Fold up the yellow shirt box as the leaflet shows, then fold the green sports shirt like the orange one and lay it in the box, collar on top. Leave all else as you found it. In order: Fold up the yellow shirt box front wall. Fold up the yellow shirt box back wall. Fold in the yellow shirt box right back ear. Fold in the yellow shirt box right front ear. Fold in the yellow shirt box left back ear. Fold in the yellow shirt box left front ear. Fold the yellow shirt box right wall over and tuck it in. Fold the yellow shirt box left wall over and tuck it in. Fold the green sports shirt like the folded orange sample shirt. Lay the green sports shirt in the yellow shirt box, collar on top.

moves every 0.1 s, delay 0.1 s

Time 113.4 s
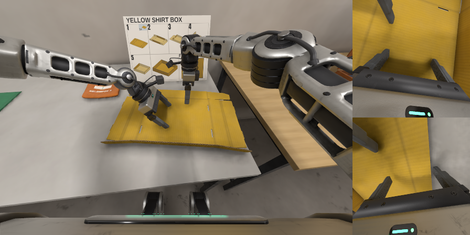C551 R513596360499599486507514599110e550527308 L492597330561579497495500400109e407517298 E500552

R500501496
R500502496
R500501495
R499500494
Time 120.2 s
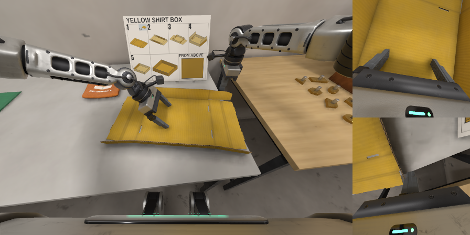C551 R555590364500600500508500600000e584518301 L492597330561579496494500400109e407517298 E500552

R502502480e517488490
R499496477e517485489
R494494476
R488494476
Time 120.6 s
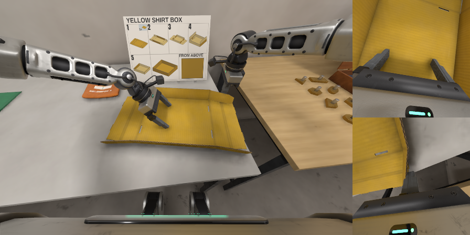C551 R554591356500600500509500600000e590515298 L492597330561579496494500400109e407517298 E500552

R483495478
R477497482
R472498487
R472500492
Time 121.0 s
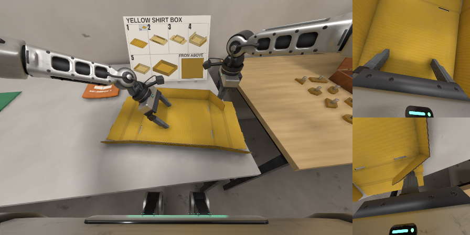C551 R546588346500600500509500600000e593511296 L492597330561579496494500400109e407517298 E500552

R475501497
R478503502
R480504504
R483504505
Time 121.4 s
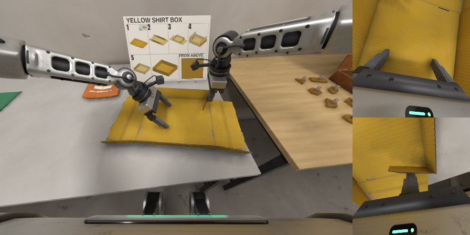C551 R536588345500600500509500600000e587511299 L492597330561579496494500400109e407517298 E500552

R486504507
R491503506
R494503505
hold
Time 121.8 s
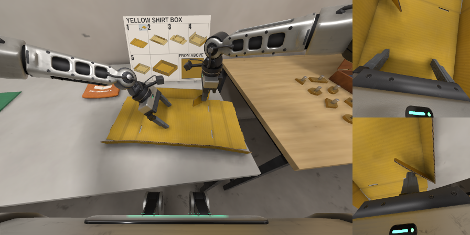C551 R530589347500600500509500600000e582512301 L492597330561579496494500400109e407517298 E500552

hold
hold
R508499497
R517497493
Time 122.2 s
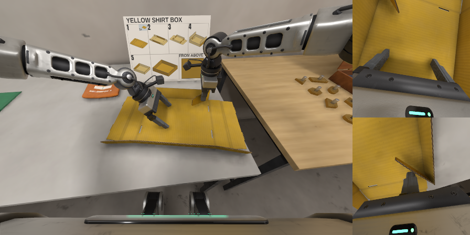C551 R530590347500600500508500600000e581512302 L492597330561579496494500400109e407517298 E500552

R523495495
R524494498
R526492502e516493490
R526490504
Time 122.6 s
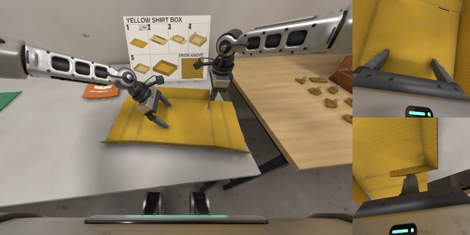C551 R540587345500600500508500600000e589511298 L492597330561579496494500400109e407517298 E500552

R520485506
R512484502
R505490485497500500500
R502499467494500500500
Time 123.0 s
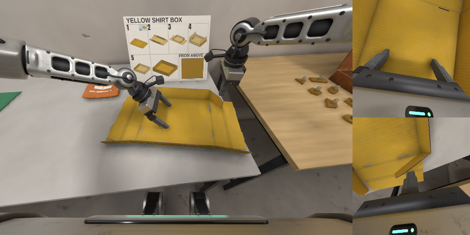C551 R548580345499600499509501600000e594508294 L492597330561579496494500400109e407517298 E500552

R501503459493500500500
R500503457492500500500
R500503457492500501500e513497488
R500503458492500501500
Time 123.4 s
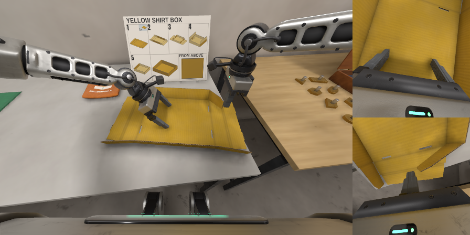C551 R548581327499599489508511599000e601507289 L492597330561579496494500400109e407517298 E500552

R500503458492500501500
R500503458492500500500
R500503458492500500500
R500502458492500501500e510500489
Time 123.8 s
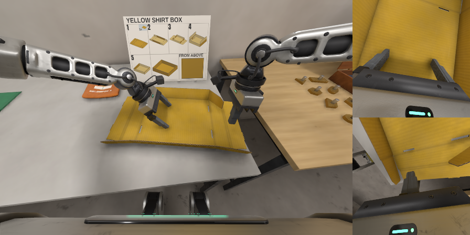C551 R548582307498598479508522597000e606507283 L492597330561579496494500400109e407517298 E500552

R500502458492500501500
R500502458492500501500
R500503458492500500500
R500502461493500500500
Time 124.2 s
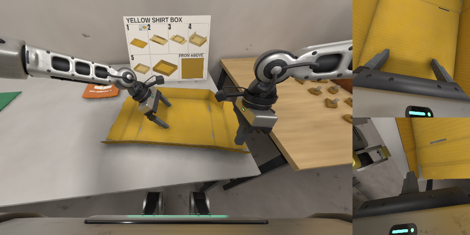C551 R548582288497595468508532594000e611507278 L492597330561579496494500400109e407517298 E500552

R500501476495500500500
hold
hold
hold
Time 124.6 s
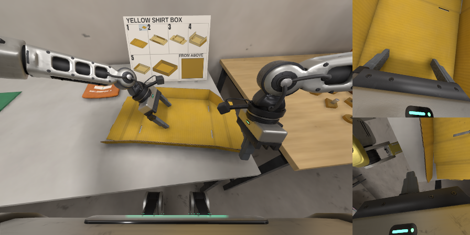C551 R548583279497593463508537592000e613509276 L492597330561579496494500400109e407517298 E500552

R500511503
R501521505
R502522507
R502518509e501513504
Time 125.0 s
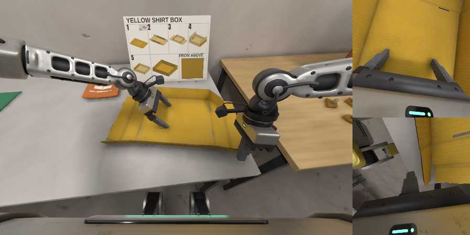C551 R548588281497593462508538592000e613511278 L492597330561579496494500400109e407517298 E500552

R503509515501500500500
R504501522502500500500
R502495526504500500500
R498494528506500500500
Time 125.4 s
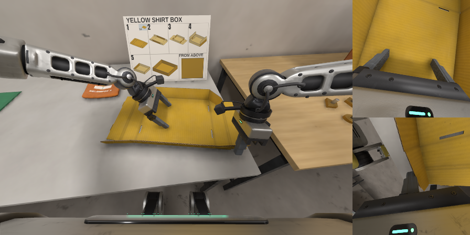C551 R549591288497593464508536593000e612514279 L492597330561579496494500400109e407517298 E500552

R492495529508500499500
R486496528509500499500
R480497525508500500500
R476498521508500500500
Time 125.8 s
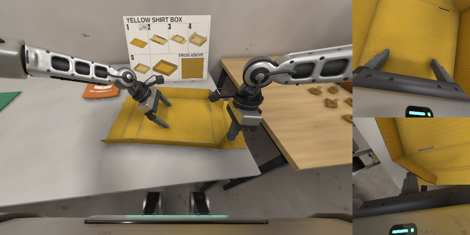C551 R545588299498597476508524597000e609512283 L492597330561579497494500400109e407517298 E500552

R475500515507500499500e479492517
R476501510507500499500e481490514
R478502505506500500500
R479503502505500500500
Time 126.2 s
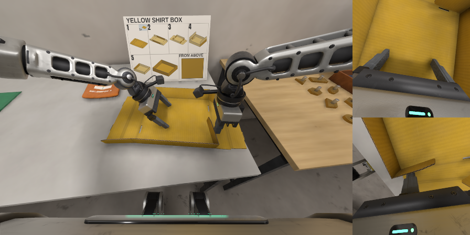C551 R534588305499599486508514599000e600509290 L492597330561579497494500400109e407517298 E500552

R480504499503500500500
R482505497502500500500
R484505495
R487504493
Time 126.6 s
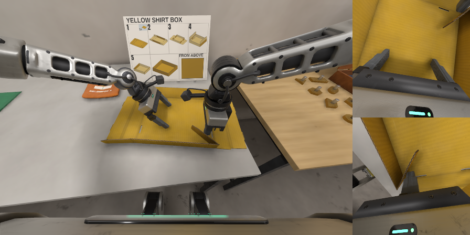C551 R526590303500600491508509599000e593508295 L492597330561579497494500400109e407517298 E500552

R490504493
R492503494
R495502497
hold
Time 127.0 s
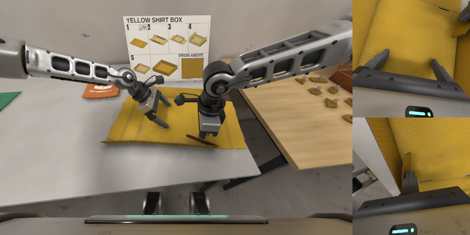C551 R522591300500600491508509599000e588509297 L492597330561579497494500400109e407517298 E500552

R500501501
hold
R502500502
R510498508
R519496513
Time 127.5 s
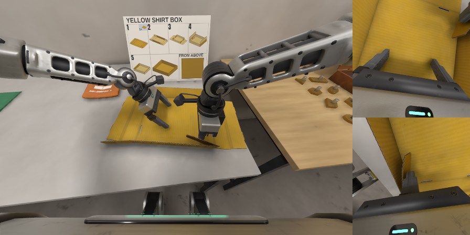C551 R522591300499600491508509599000e588509297 L492597330561579497494500400109e407517298 E500552

R525495512500500500500
R527495508
R526493503e521495483
R524490499
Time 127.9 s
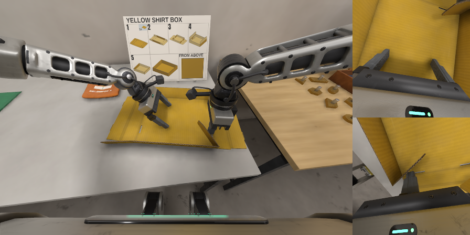C551 R532588305499600491508509599000e597509292 L492597330561579497494500400109e407517298 E500552

R521482496
R518477495
R510484497
hold
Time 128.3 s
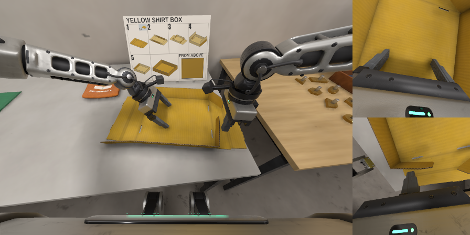C551 R541581303499600492508509599000e606506283 L492597330561579497494500400109e407517298 E500552

hold
hold
R504502520501500500500
R508503539502500500500
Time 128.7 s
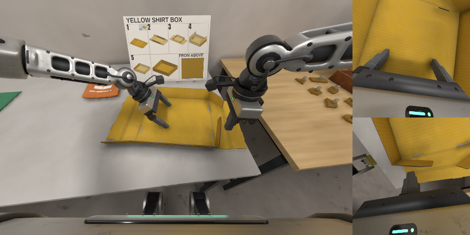C551 R542579302499600491508509599000e607505282 L492597330561579497494500400109e407517298 E500552

R509504545502500500500
R509504544502500500500e491501509
R510503544502500500500
R509503545502500499500
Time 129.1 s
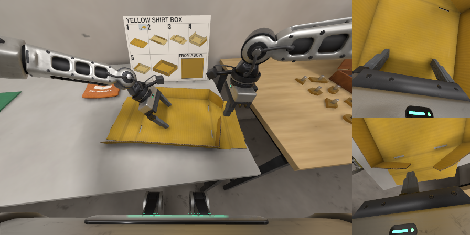C551 R546581320499600494508506599000e604507286 L492597330561579497494500400109e407517298 E500552

R509504545503500499500
R509504545503500500500
R509504545503500500500
R507506541503500500500
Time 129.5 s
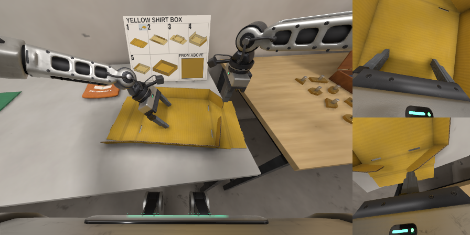C551 R550582339500600497508503600000e599510291 L492597331561579497495500400110e407517298 E500552

R501513523
R494519504
R484515492e495500503
R475507488
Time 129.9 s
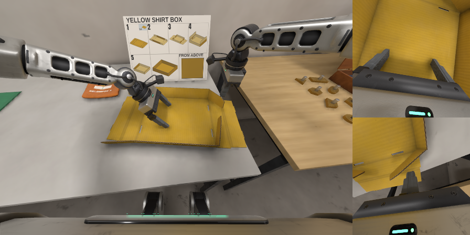C551 R550587349500600499508501600000e594514295 L492597331561579497495500400110e407517298 E500552

R471501491
R471501496
R473503500
R476505504
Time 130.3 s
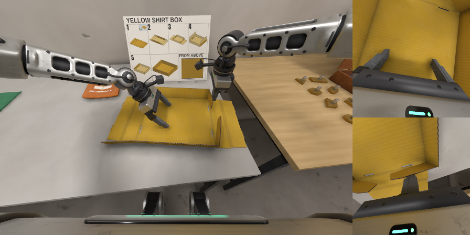C551 R539588345500600500508500600000e589512298 L492597331561579497495500400110e407517298 E500552

R478505508
R481505511
R485505512
R489505512
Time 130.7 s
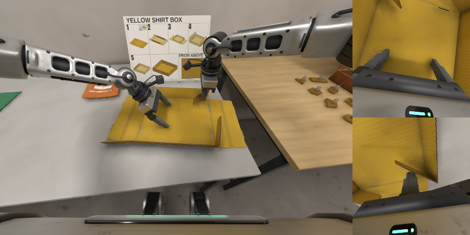C551 R529590348500600500508500600000e580514302 L492597331561579497495500400110e407517298 E500552

R492504511
R495503507
R505499496
R516495486
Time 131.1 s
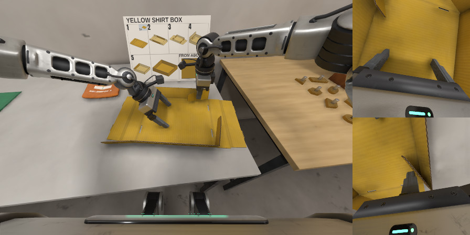C551 R525591352500600500508500600000e575517304 L492597331561579497495500400110e407517298 E500552

R523494484
R525495488
R526493494
R525489498e517492490
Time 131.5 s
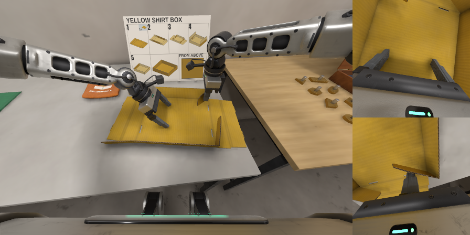C551 R534589346500600500508500600000e586513300 L492597331561579497495500400110e407517298 E500552

R521481501e513488490
R516476503
R509483503
hold
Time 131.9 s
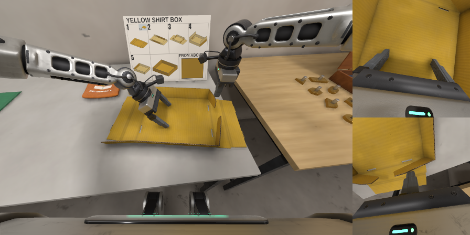C551 R543581346500600500508500600000e592509295 L492597331561579497495500400110e407517298 E500552

hold
hold
hold
hold
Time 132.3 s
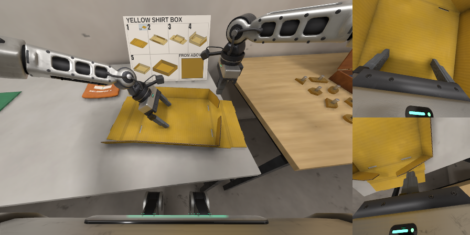C551 R544579346500600500508500600000e593509295 L492597331561579497495500400110e407517298 E500552

R497500497500500501510 L497501500500499501494
R494498492500500502514 L494491501500500502483
R491495488500500502500 L490481504501502503500
R488494485500500503509 L487477508503505504489
R487495484500500503500 L484482513504508507500
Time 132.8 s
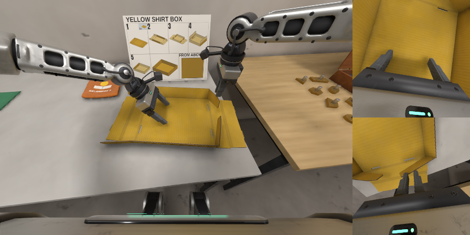C551 R542578342498600500508500600014e594508293 L489593331559581497494500400093e406514296 E500552

R488495485500500503509 L483487516505511509489
R488494485500500503500 L483489516505512509500
R487495485500500503518 L483490517505511509488
R485499487500500504500 L482490517505511510500
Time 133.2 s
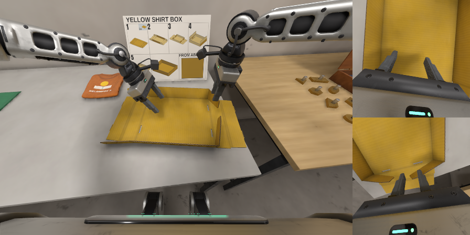C551 R536575336493600500508500600032e596506292 L482586337548587495479506402071e407510295 E500552

R484504489500500504519 L482490518506512510489
R483506491500500505500 L483489518506512510500
R481507491500500505519 L482490517505511510489e511491503
R481507492500500505500 L483489517505511509500e512490503
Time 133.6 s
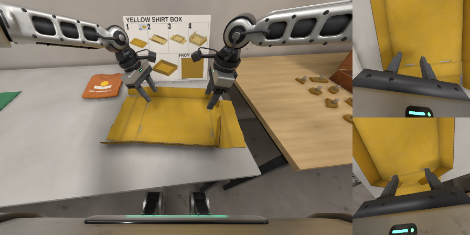C551 R529576331487599501508500600069e596507292 L474581345534594495461509409048e410507297 E500552

R482507492501500504512 L482490518505511509490
R484509493501500504500 L483496520505512509500
R487512495500500504503e497503503 L484502522505513508492
R491516498500500503500 L485507523504514507500
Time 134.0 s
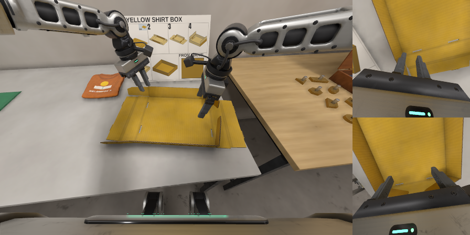C551 R521579327481598502508500600100e594509294 L466577353520598498444509418027e415504298 E500552

R493518499500500502503 L485509524504514507492
R494520500500500502500 L485510524504513507500
R495520501500500502500 L486510524504513507496
R495518501500500502500 L487510523503513507500
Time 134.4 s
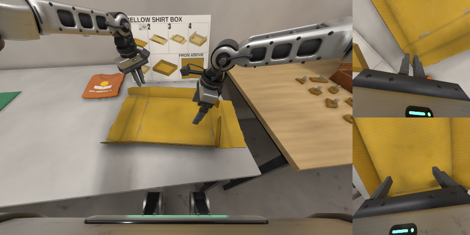C551 R518587326477597501508500600106e592512296 L460581364509600500427507432011e421509302 E500552

R496516500500500502504 L487508520503512506495
R497513500 L489507517503510505500
R497510500501500501500 L492505513502507503500
R498506500 L496503507501504502500
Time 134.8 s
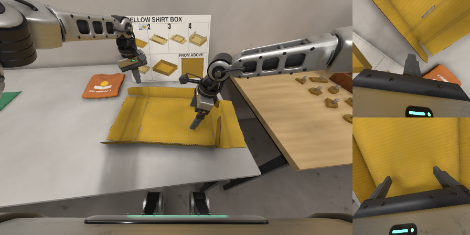C551 R516594327475597501508501600110e591516297 L454584373501600504416503446000e428515305 E500552

L498501503501501501500
hold
hold
hold
